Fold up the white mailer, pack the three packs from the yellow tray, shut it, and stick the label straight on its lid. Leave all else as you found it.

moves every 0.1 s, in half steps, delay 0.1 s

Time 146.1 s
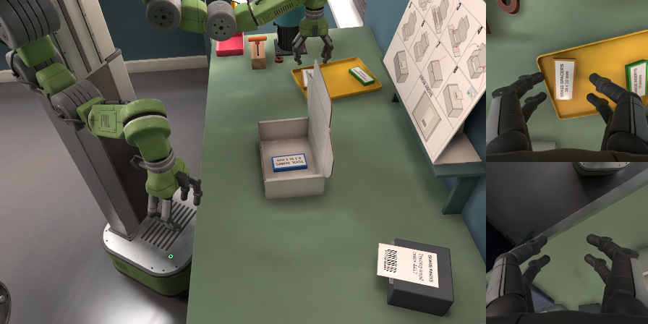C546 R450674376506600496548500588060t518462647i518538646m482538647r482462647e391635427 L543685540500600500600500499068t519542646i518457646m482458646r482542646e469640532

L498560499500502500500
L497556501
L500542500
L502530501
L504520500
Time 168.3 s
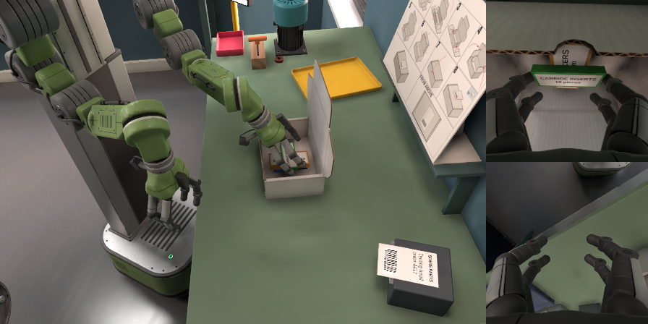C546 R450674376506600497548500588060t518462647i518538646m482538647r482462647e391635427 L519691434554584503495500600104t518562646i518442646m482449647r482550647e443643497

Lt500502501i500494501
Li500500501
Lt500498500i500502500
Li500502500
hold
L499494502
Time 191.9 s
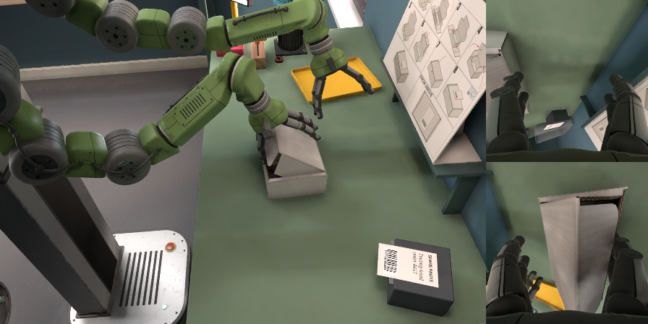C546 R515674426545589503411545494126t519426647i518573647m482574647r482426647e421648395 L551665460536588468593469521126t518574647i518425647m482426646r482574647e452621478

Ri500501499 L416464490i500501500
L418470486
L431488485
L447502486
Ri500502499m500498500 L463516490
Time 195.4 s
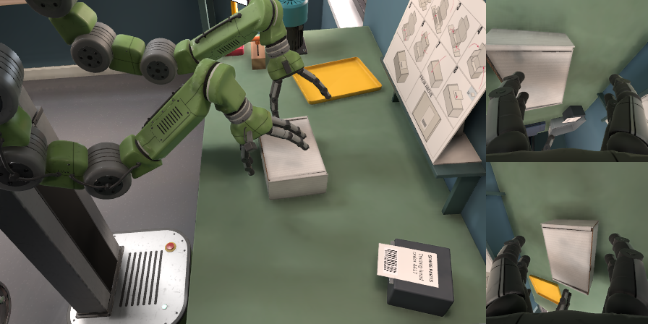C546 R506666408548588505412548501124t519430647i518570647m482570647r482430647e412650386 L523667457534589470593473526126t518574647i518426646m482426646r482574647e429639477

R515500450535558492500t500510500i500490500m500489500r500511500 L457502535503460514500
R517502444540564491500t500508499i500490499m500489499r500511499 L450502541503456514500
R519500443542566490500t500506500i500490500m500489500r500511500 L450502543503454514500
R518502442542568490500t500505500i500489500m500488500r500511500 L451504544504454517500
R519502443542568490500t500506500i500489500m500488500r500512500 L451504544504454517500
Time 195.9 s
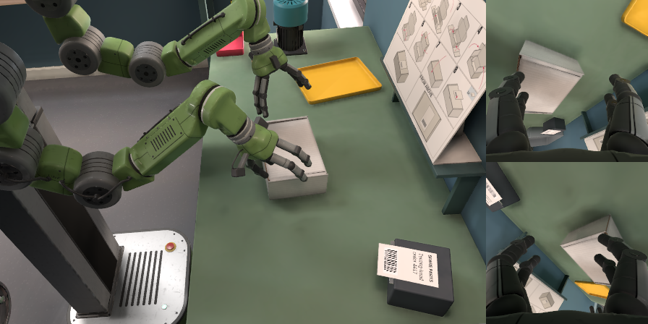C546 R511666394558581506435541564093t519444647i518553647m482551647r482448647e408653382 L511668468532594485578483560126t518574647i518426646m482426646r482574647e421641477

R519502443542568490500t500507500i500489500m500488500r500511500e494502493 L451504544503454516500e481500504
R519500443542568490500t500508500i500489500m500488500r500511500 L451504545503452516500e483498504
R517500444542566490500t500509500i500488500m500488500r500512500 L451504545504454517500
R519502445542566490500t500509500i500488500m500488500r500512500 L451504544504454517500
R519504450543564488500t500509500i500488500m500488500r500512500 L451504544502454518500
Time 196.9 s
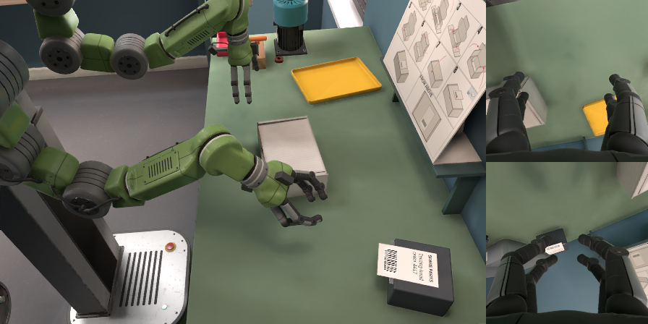C546 R524668368575565495538462584036t518472647i518524647m482524646r482476647e405654377 L486670492506600507510492599126t518574647i518426646m482426646r482574647e410634480

R526504465554552476500t500503500i500499500m500499500r500501500 L470502527503472510500
R526502465554552476500 L484500515502484505500
R526506465556554476500t500503501 L493500506
R527504468556554476500t500503499i500495499m500495499r500504499
R527504468554552476500t500502500i500501500m500501500r500499500
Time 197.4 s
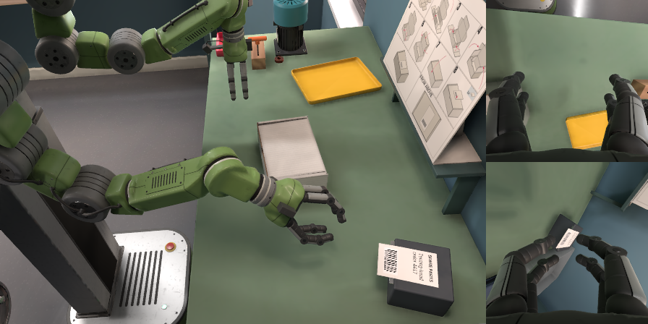C546 R532669358584553486555422530030t518476646i518522646m482522646r482479646e406655376 L482671496500600509495491599126t518574647i518426646m482426646r482574647e409632481

R525502469550550476500i500501500
R517504477539540481500m500503501
R512500485528526487500
R505498491515514493500
hold
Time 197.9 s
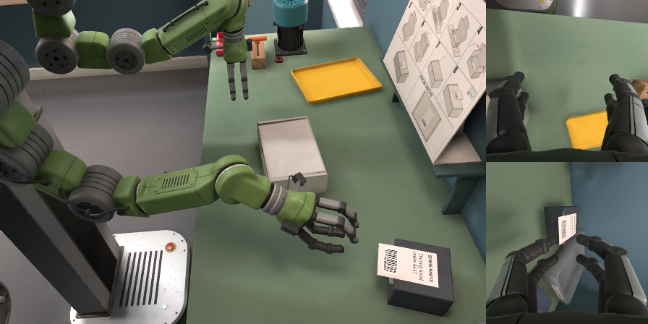C546 R537669352585547476545412487029t518477647i518522646m482523647r482477646e409656376 L482671496500600509496491599126t518574647i518426646m482426646r482574647e409632481

hold
R497500501
R498502499
R507512498498500499500
R517526494499500497500
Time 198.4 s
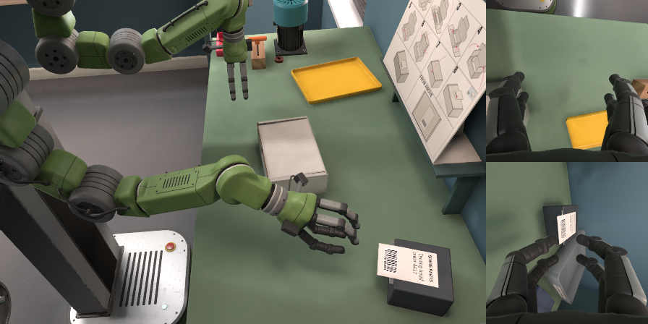C546 R538671352585547475545412487029t518477647i518522646m482523647r482477646e409656376 L482671496500600509496491600126t518574647i518426646m482426646r482574647e409632481

R533544491498500495500
R544556487497500492500
R545554487497498490500
R543542488497498490500
R538524489498500493500
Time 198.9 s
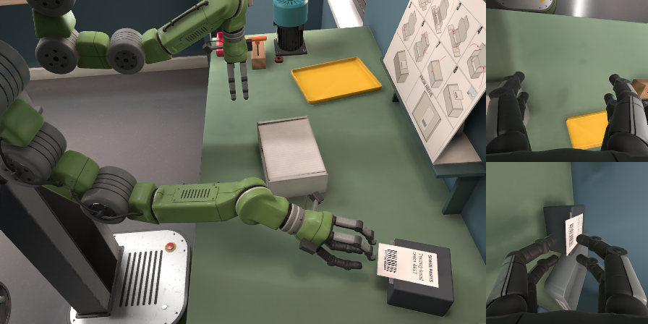C546 R549683349588541475539409489029t518477647i518522646m482523647r482477646e417656374 L482671496500600509496491599126t518574647i518426646m482426646r482574647e409632481

R534508489
R524500492501500498500
R515498495
R506498496
hold
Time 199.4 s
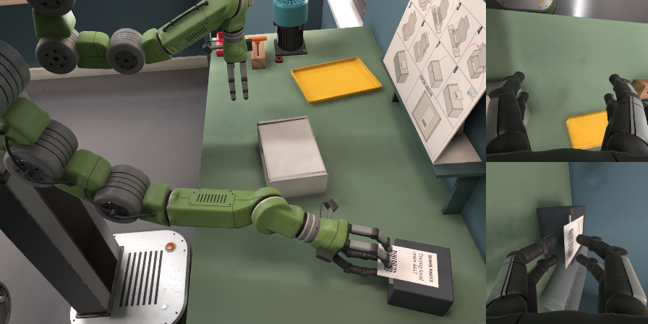C546 R555685347589539475537408489029t518477647i518522646m482523647r482477646e423654373 L482671496500600509496491600126t518574647i518426646m482426646r482574647e409632481

hold
R497498501
hold
hold
R499498502
hold
hold
R497498501
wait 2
Rt500505500i500495500m500495500r500505500
hold
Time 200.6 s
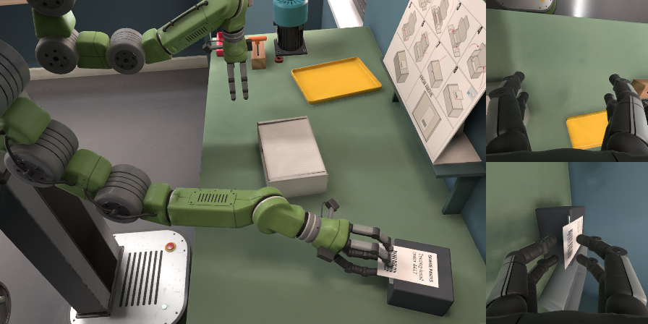C546 R556685347589539475538408489029t518477647i518522646m482523647r482477646e423654373 L482671496500600509496491600126t518574647i518426646m482426646r482574647e409632481

Rt500505500m500495500
Rt500505500i500495500m500495500r500505500
Rt500505500i500495500m500495500r500505500
Rt500505500i500495500m500495500r500505500
Rt500505500i500495500m500495500r500505500
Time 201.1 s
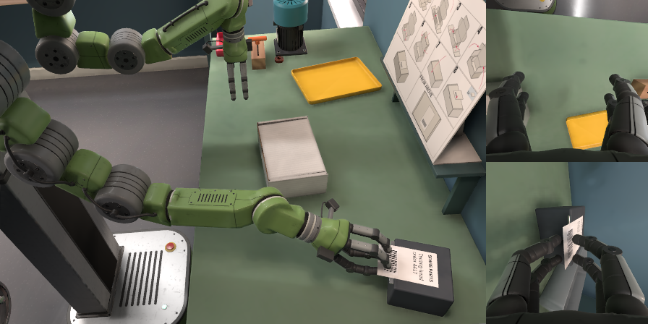C546 R556685347589539475538408489012t518486647i518515646m482515647r482485646e423654373 L482671496500600509496491600126t518574647i518426646m482426646r482574647e409632481

Rt500505500i500495500m500495500r500505500
Rt500505500i500495500m500494500r500505500
Rt500505500i500495500m500494500r500505500
Rt500504500i500495500m500494500r500505500
Rt500501499i500498499m500497499r500502499
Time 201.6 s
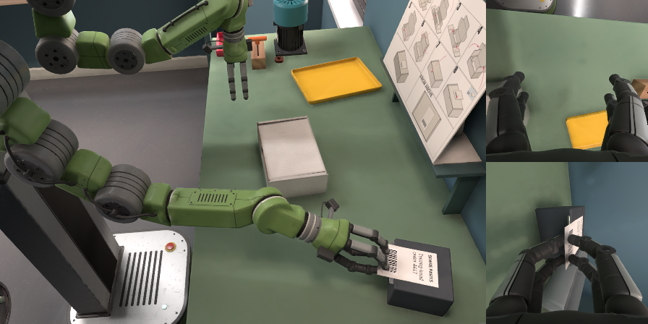C546 R555685347589539475538408489000t519493647i518509647m482508647r482492647e423654373 L482671496500600509496491600126t518574647i518426646m482426646r482574647e409632481

R498498499t500505497i500493496m500492496r500506497
Ri500493496r500507496
hold
hold
hold
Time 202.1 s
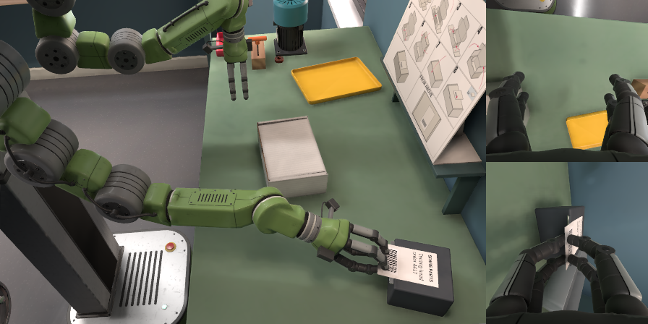C546 R556685347589539475537408489000t519493646i518507646m482507647r482493646e423654373 L482671496500600509496491600126t518574647i518426646m482426646r482574647e409632481

hold
R497494501
R497488501501500503500
R497480501500500504500r500505498
R496474500502500505500
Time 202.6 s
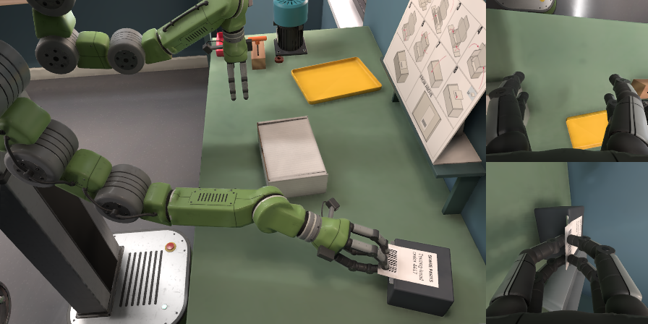C546 R556683347588540475539408489000t519494646i518507646m482507647r482494646e424653373 L482671496500600509496491599126t518574647i518426646m482426646r482574647e409632481

R496468500502500505500 L496498500
R495462502502500505500
R493458502502500507500
R488452504502500507500
R481444506
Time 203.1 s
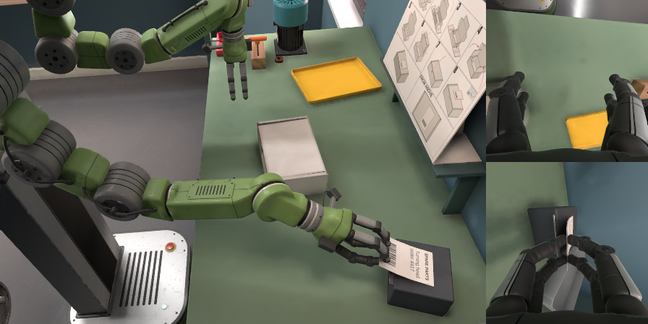C546 R554675348586545476544411487000t518494646i518507646m482507647r482494646e424651373 L481670496500600509496491600126t518574647i518426646m482426646r482574647e409632481

R472436506501500503500
R471440508
R476452506
R485470505
R493488502
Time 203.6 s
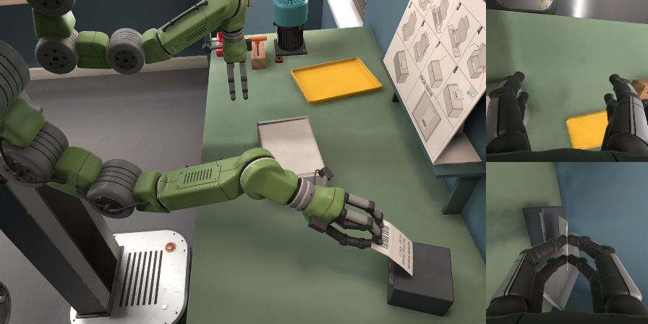C546 R548661349585547476545412487000t518494646i518507646m482507647r482494646e421650374 L481670496500600509496491600126t518574647i518426646m482426646r482574647e409632481

hold
hold
hold
R498494512500494504500 L503498497
R497492525500488511500 L510498491
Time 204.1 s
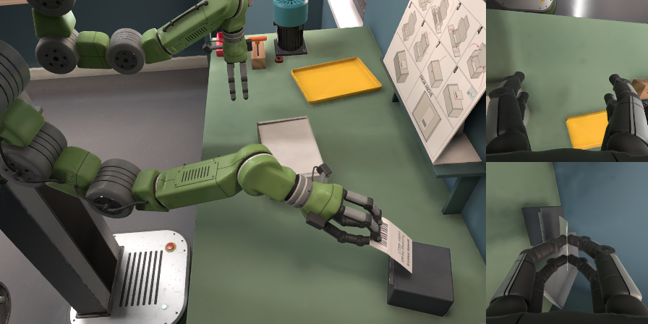C546 R548661350585548476546412487000t518494646i518507646m482507647r482494646e421649374 L482671496500600509496491599126t518574647i518426646m482426646r482574647e409632481

R499490542501478520500 L518500486500498500500
R498488557503470527500 L527502480
R499484566503466531500e522478500 L532500478500498500500e529484496
R497486570503466531500e526484499 L532500478e530482494
R497486576503470527500 L530500477
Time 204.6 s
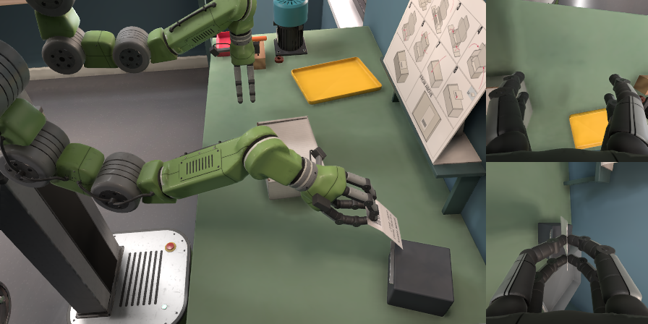C546 R548659364577564496564423499000t518494646i518507646m482507647r482494646e428644374 L488671491499600509494491599126t518574647i518426646m482426646r482574647e415629480

R494488583502476522500 L530500477498498499500
R491490597503486510500e508472529 L529498479e520496497
R486494606503494499500 L529500479
R482498609500498494500 L529500479501498498500
R475500606501500492500 L529502479
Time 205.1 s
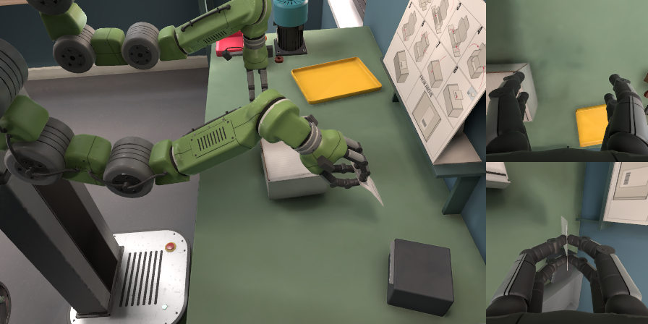C546 R546657388569572508571430508000t518494646i518507646m482507647r482494646e429640382 L497671486499600509493491599126t518574647i518426646m482426646r482574647e423627478

R459500596502500488500 L530500477
R438506584503500486500 L531500475500498500500
R421508573503500482500 L531500475
R411508567501500479500 L530498477
R407510565501498479500 L530498477499498497500
